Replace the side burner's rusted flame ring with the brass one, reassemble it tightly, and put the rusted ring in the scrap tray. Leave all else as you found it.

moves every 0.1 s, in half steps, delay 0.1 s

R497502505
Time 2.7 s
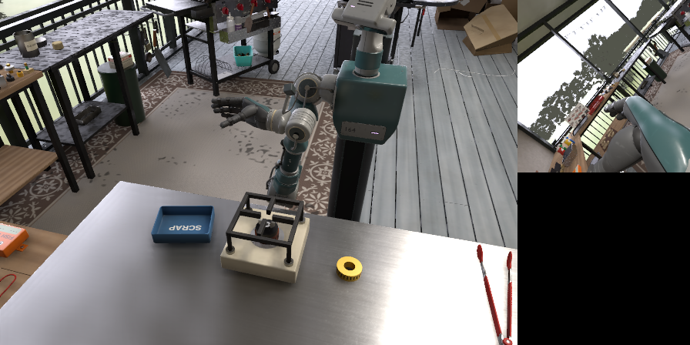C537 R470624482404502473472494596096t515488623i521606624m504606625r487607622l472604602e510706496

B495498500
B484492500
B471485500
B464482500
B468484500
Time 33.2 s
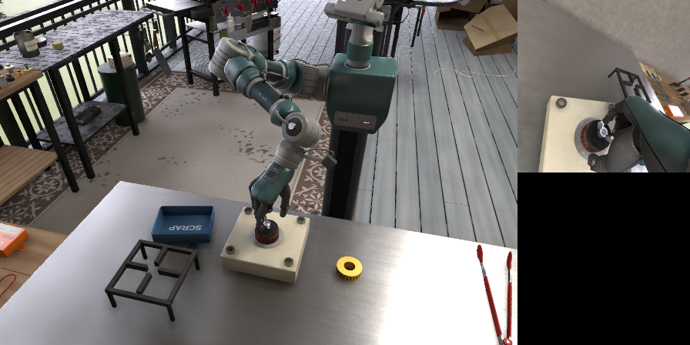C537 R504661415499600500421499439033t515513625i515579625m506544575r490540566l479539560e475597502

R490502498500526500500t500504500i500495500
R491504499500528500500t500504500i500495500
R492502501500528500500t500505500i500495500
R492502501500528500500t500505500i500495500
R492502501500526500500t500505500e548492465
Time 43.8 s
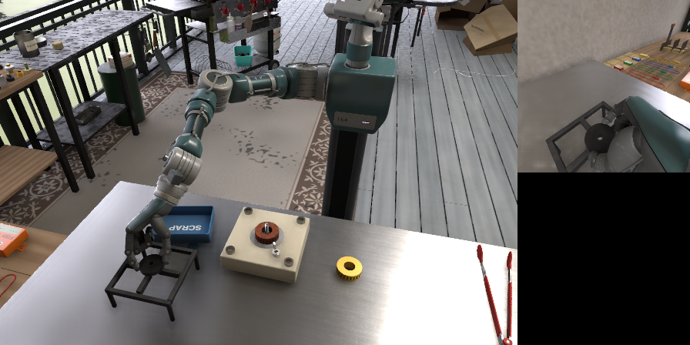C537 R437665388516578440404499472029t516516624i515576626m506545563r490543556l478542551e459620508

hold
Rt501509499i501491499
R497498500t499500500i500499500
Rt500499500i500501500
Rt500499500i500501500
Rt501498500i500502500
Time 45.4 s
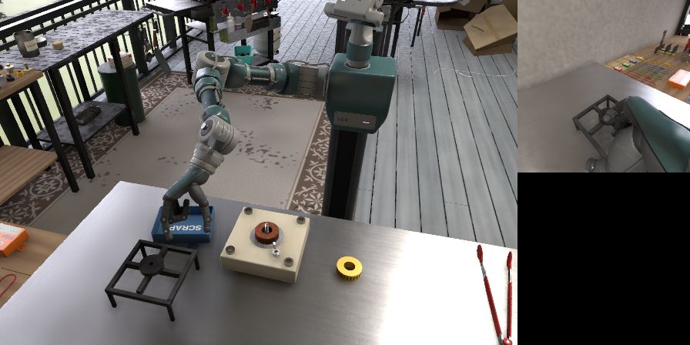C537 R461649398515579441404499474044t516506624i515587626m506543574r490541563l478540558e457609517

R606508547e523468482
R606520544r500499501e528470471
R601532544501500498500r500499501l500499501e531478458
R583544538501502498500e533486452
R565552528
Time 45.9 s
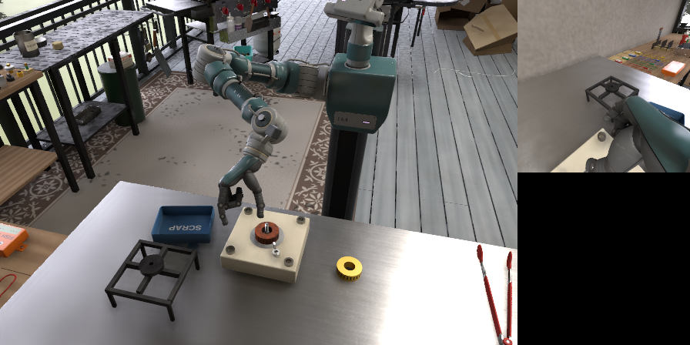C537 R489652410515579440403499474044t515506624i515588626m506543574r490541566l479539559e458605518

R542546520
R524534512
R507518507
R500508503
hold
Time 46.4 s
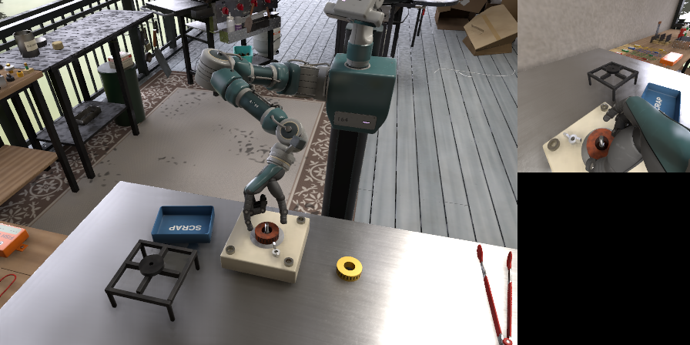C537 R500662415515579441403500475044t515506624i515587626m506543574r490540566l478539560e460607513

hold
R498514503
R498526503
R496532502499500502500
R498528503e523496467
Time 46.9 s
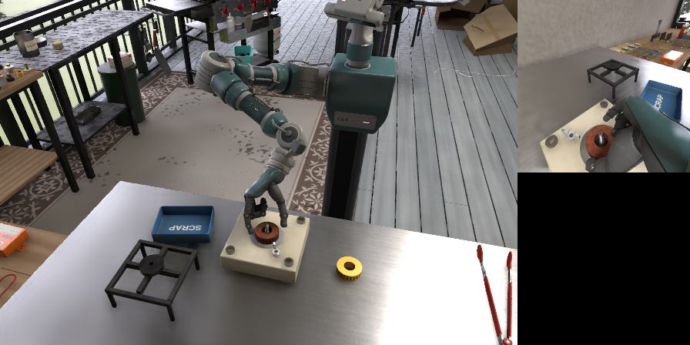C537 R500666415515579441403499475044t515506624i515588626m506543574r490540566l478539560e460609512

R498516503
R499504502
hold
Rt500505500i500496500
Rt500510500i500490500
Rt500511500i500490500
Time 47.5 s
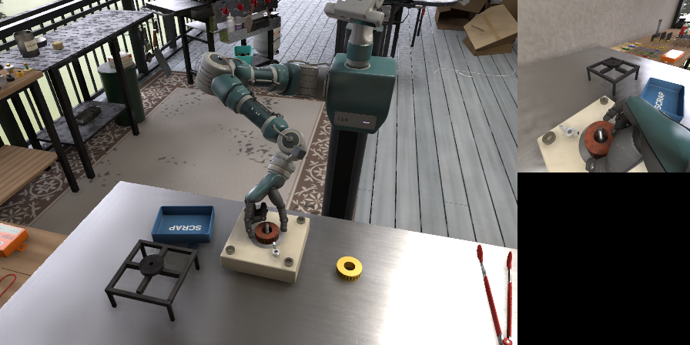C537 R501668415515579440403499474040t515509625i515585626m506543574r490540566l478539560e461609511

Rt499500500i500500499
Rt500505499i501495499m500500499r500500499l501500499
Rt501514498i502486498m500500497r500500497l501500497
Rt502522496i502478497
Rm500500497r500500497l501500497
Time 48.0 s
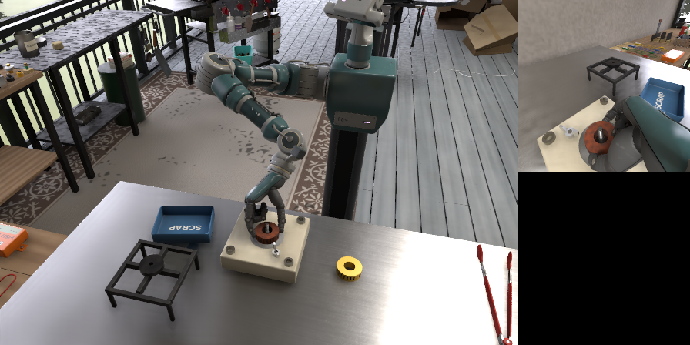C537 R501668415515579440403499474031t515515624i516579625m506543572r490540564l479539558e461609511

Rt502524495i502476495m500500497r500500497l501501497
Rm500500497
Rm500500497r500500497l500500498
Rm500500497l500500498
Rm500500497r500501497l500500498
R496490502
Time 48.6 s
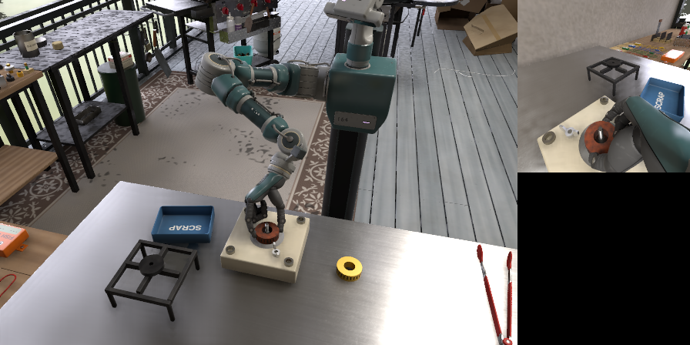C537 R501668415515579440403499474030t515516624i516579625m507543566r490540559l479540553e461609511

R496472502m500501498r500501498l500501499
R498450503
R498438503e522462489
R514440505500496500500m500501499r500501499l500501499e527458485
R545454509500490500500e535462474
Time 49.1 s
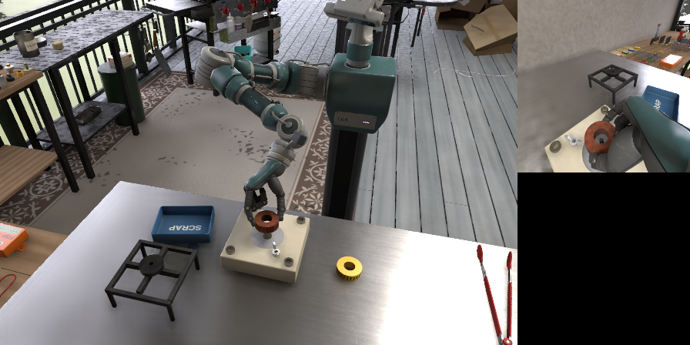C537 R501657415515579440403499474031t515516624i516579625m507544564r490541557l478541552e460605513

R577474515500486500500e544468458
R598494517500482500500m500500499r499502499e554472443
R605516517500480500500e561480433
R605534517498480499500e565488428
R598548517498482499500e568500423
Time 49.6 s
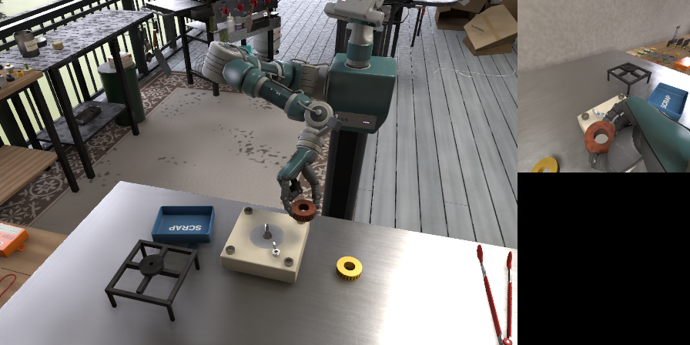C537 R528656419525579444409499458031t515516624i516579625m507545562r490543556l478541551e469600505

R591560517500482500500e569510421
R580570514500480500500
R562574512500482500500e549558429
R540568509501486498500e531580441
R521554505501490498500e524574456
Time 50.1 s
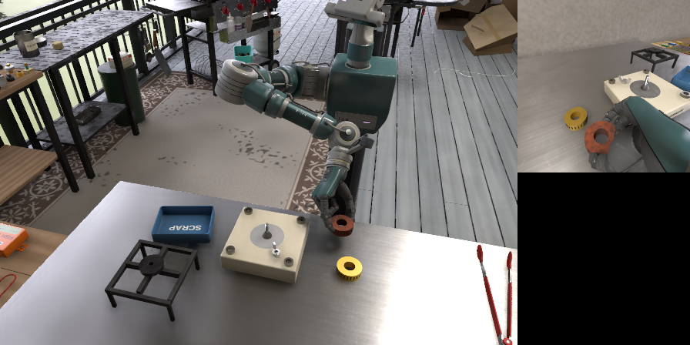C537 R549674423534579449417499444031t515516624i516579625m507545562r490543556l478541551e476613492

R508538503e525556464
R502528504498498499500e522538472
R498518503e524522476
hold
hold
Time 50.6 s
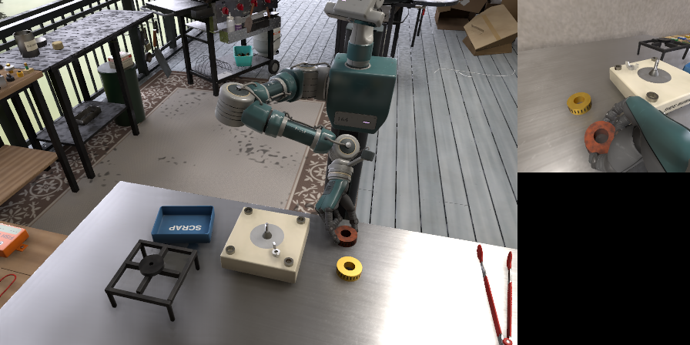C537 R551681423535579450419500442031t515516624i516579625m507545562r490543556l478541551e475623490

R496500502
hold
Rt504523495
Rt503518497i501482497
Rt500506500i500494500
Rt499500500i500501500
Rt499499500
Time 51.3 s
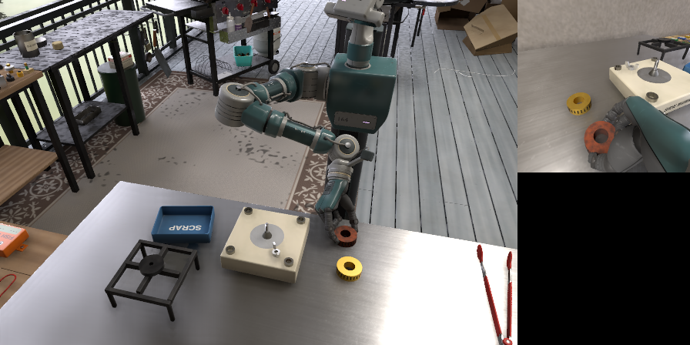C537 R550681423535579450418499442033t515515624i515580625m507545562r490543556l478541551e474623490

Rt500499500i501502500
Rt500498500i500502500
R497498500t500494500i500505500m500499502r500499501l500499501
R497486500t501492500i500506500m500499506l501498503
R497472498t501494500i500504500r500498506l501498505
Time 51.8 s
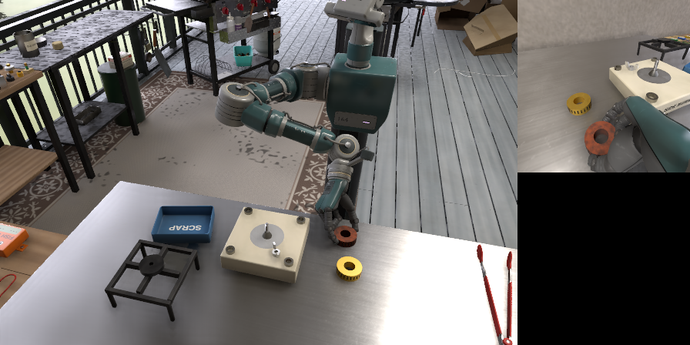C537 R550680423535579450418500442039t515510624i515585625m507544564r490543556l478541552e474622491

R497460481t500498500m500500506r500499504
R494458457500502500500m500500506r500499506
R490466430498504499500r500499505l500500502e547480467
R489480414m500500503r500498503e555492460
R488500419497502498500r500500502l500500502e556504458
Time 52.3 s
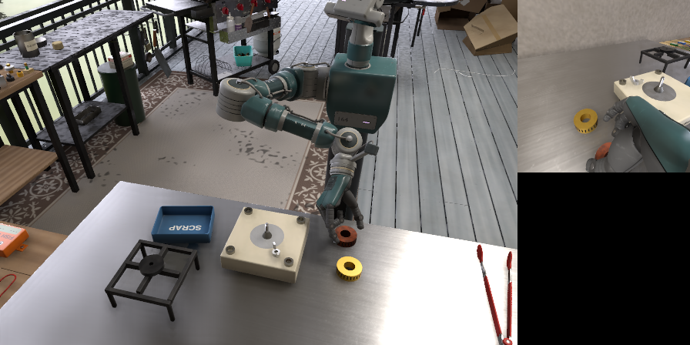C537 R550671413535579449418499443044t515506624i515587625m507544573r490541564l478539556e476619490

R490518434
R494522457498502499500l501500502
R496522478
R497516493
hold
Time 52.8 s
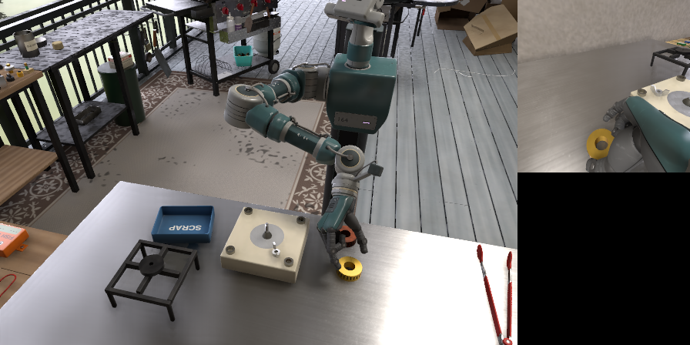C537 R548674397535578448417500445044t515506624i515587625m507544574r490541566l479539559e481622485

hold
R496514502
R496526502
R498532503
R498528503e533510477
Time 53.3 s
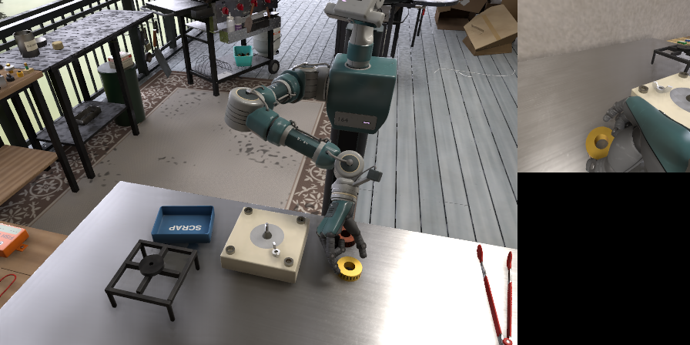C537 R548677397535578447417500445044t515506624i515587625m507544574r490541566l479539559e481624485

R498516503e531498480
Re531498480
hold
Rt500502500i499497500
Rt500507500i499492500
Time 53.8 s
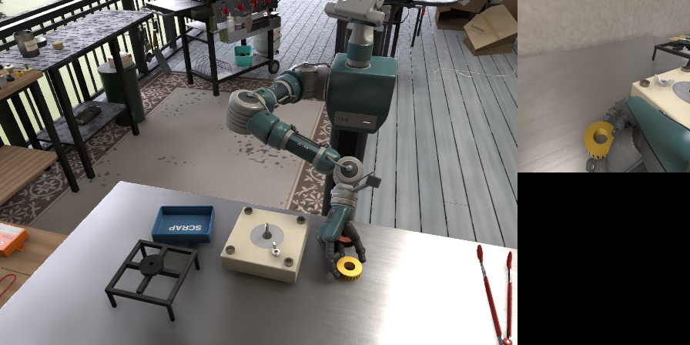C537 R548681397535578447417500445044t515506624i515587625m507544574r490541566l479539559e482625485

Rt500511500i500488500
Rt500510500i500494500
Rt500502500i500499500
Rt501505499i501492499l500500499
Rt501514498i502482497m500500497r500500497l500500498
Rt502521496i503476495l501500497
Rt501522496m500500497r500500497
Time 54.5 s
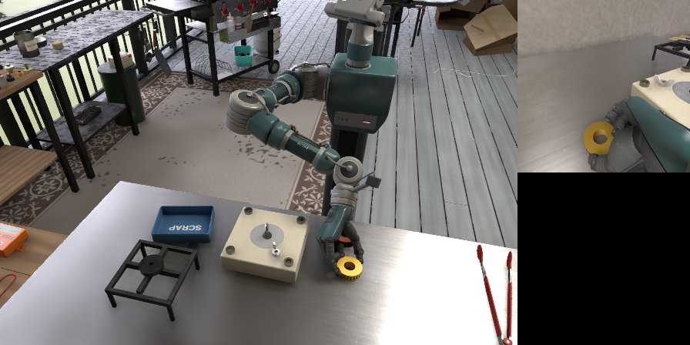C537 R548681397535578447417500445032t515514624i515577625m507544572r490541564l479539558e482625485

Rt502524496i503476495m500500497r500500497l501501497
Rm500500497
Rm500500497r500500497l500500498
Rm500500497r500501497l500500498
R496498502
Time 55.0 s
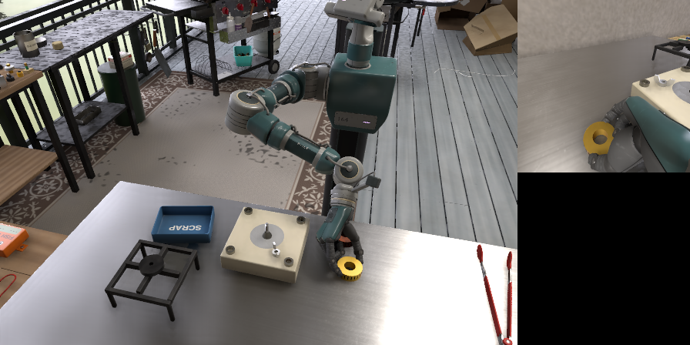C537 R548681397535578447417500445031t515514624i516577625m507544568r490540560l479540554e482625485

R489486505498502499500m500500497r500501497l500501498
R479470510498506499500
R463452518500510500500
R450440523500512500500m500501498r500501499l500501499e500462507
R433434529500514500500e490456518
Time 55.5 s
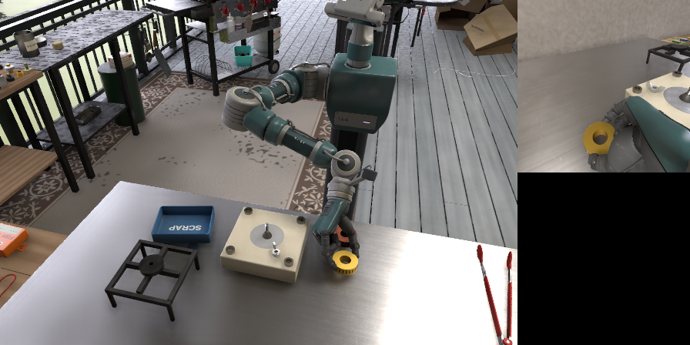C537 R542673399532577445414500449031t515514624i516577625m507544564r490541557l478541552e477621489

R423432534500516500500e486456524
R413436537500518500500e479462530
R410442538500516500500e481468531
R408454538500516500500e480474532
R407466540500516500500e480482532
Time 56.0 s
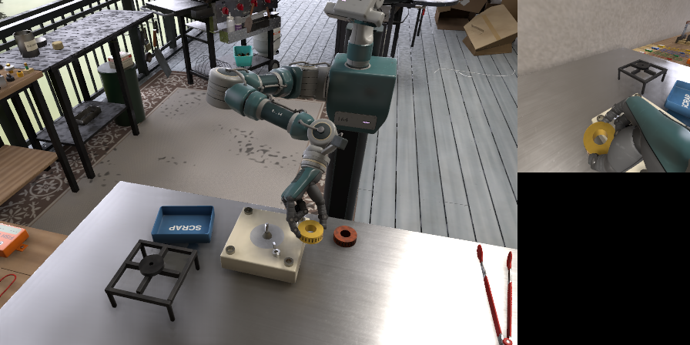C537 R523657407524577441408500461032t515514624i516577625m507545563r490542556l478542551e467614501

R413484537500514500500e485490526
R425502531500514500500t503524495r499501499e491494516
R449516521500510500500
R472520512500506500500
R488516506
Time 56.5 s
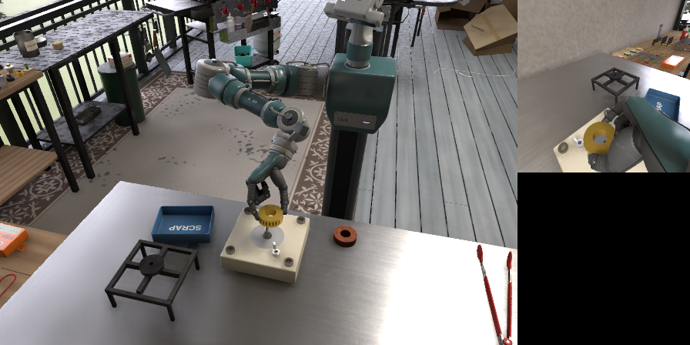C537 R502654415517577439404500474031t515514624i516577625m507545563r490543556l478542551e457614514

hold
hold
hold
R496504502502500501500
R494510501
R497518500
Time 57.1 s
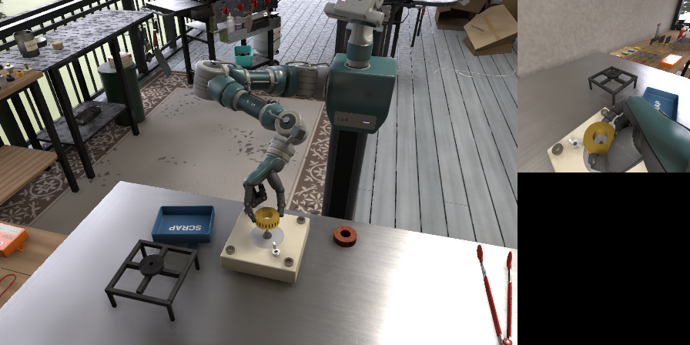C537 R500657415515578439403499475031t515514624i516577626m507545563r489543556l478542551e457615514

R497522500
R498526503
R498528503t504524496
R498528503
R499526502
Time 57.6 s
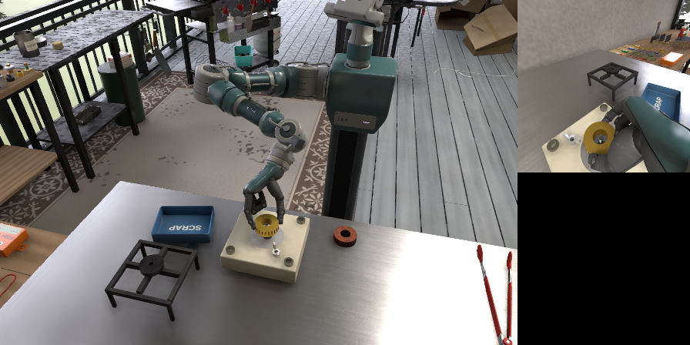C537 R500663415515578439403499475031t516514624i516577626m507545563r489543556l478542551e457619513

R499526502
R497522500e524494466
R496514502
hold
hold
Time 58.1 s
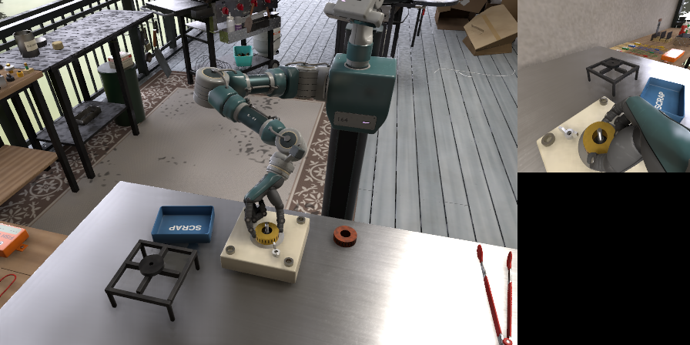C537 R500668415515578439403499475031t517514625i516577625m507545563r489543556l478542551e457620512

Rt501518497i501482496
R498500503t500506499i500494499
Rt500499500i500501500
Rt500499500
Rt500499500i500502500
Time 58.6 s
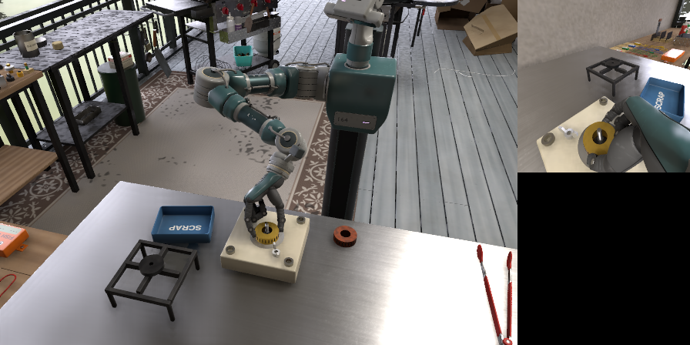C537 R500668415515578439403499475035t517512624i516579625m507545563r489543556l478542551e457620512

R497496500t500498500i500502500
R497482500t500495500i500506500m500499502r500499501l500499501
R493464500t500497500i500503500m500499505r500499502
R473444493t499498500i500503500m500498507r500498506l501498505
R451434483t499500500m500499507r500500505l500500504
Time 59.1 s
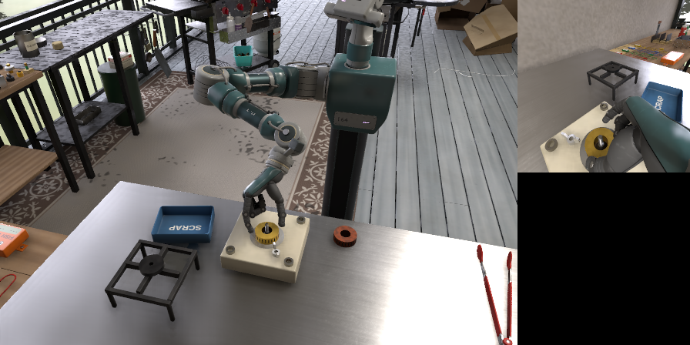C537 R499662414515578439403499475040t516508624i516583625m507544566r490542557l478541552e457618513

R426436473497500500500m500500506r500499503l501499503e507472500
R407448465497498500500r500500502l500500502e506480499
R395464461497498498500m500501502r500500502e505488496
R390482458i499501500r500500502l501500502e507494490
R389494457497500500500m500500501r500500502l501500502
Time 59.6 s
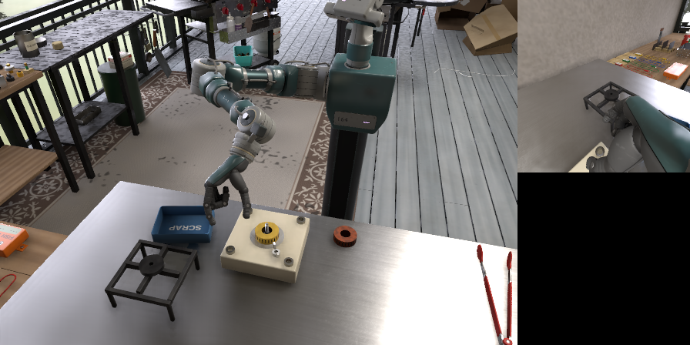C537 R474648404517577438404500474041t515508624i515584625m507544574r490541563l478540557e454616520

R389506457497500500500r500500502
R392518456496498499500l500500501
R393526457r500499501l500500501e517510461
R404536463r500499501e521510456
R421540470497500500500e520514458
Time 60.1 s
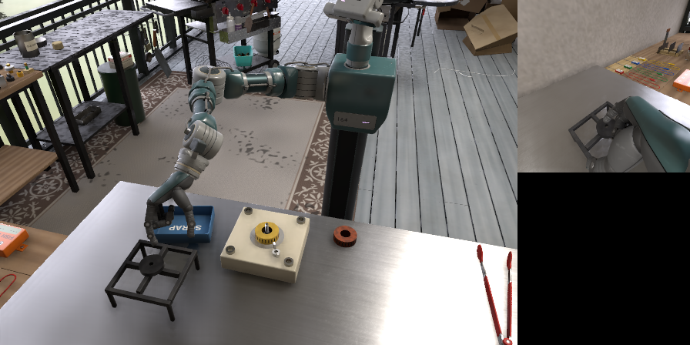C537 R445652391517576437404499473041t515508624i515585625m507543574r490540566l478539559e455621515

R446538480
R468530487
R485518494
hold
hold
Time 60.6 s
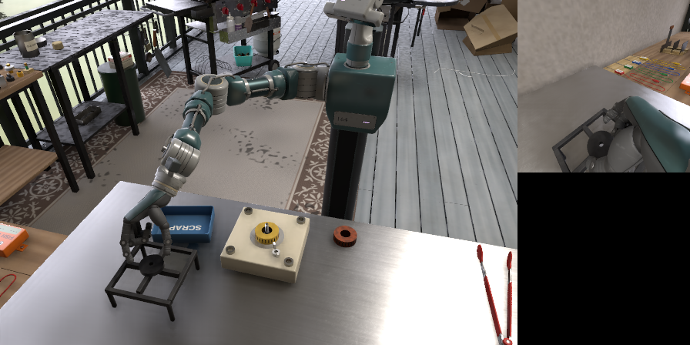C537 R437658388517575436404499473041t515508624i515585625m507543574r490540566l478540559e457624511

hold
hold
R500516500
R500530500
R498534499
R498528499
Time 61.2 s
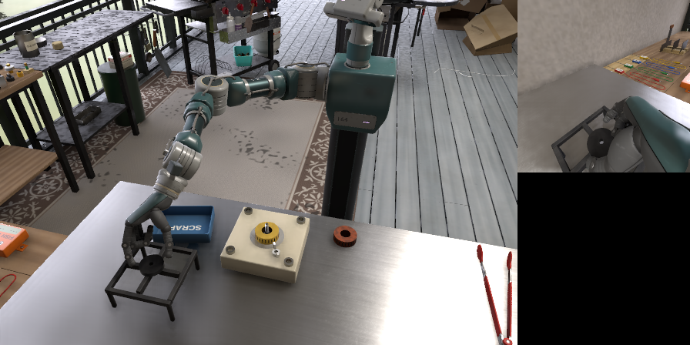C537 R437662388517575436404499473041t515508624i515585625m507543574r490540566l478540559e457626511

R498516499
hold
R499502502
Rt499502500i500498500
Rt499508500i500492500
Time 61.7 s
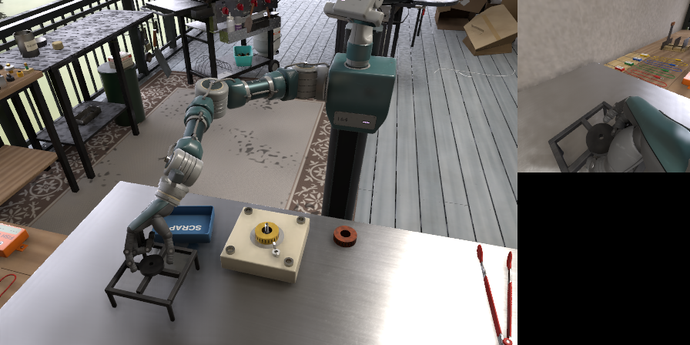C537 R438665387517575436404499473041t515508624i515585625m507543574r490540566l478540559e457627510

Rt500511500i501488500
R497502500t500510500i500494500
Rt500501500i500497500
Rt501507499i501492499m500500497r500500498l501500498
Rt501513498i502484497r500500497
Rt501514497m500500497l501500497
